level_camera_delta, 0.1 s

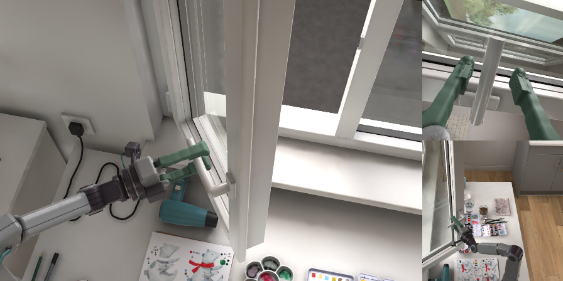R -54 964 504, 93 -2 38, 0 -100 -3, 48. Camera 2239, -3 87 49, 100 4 0

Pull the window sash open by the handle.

R499503500500500501502
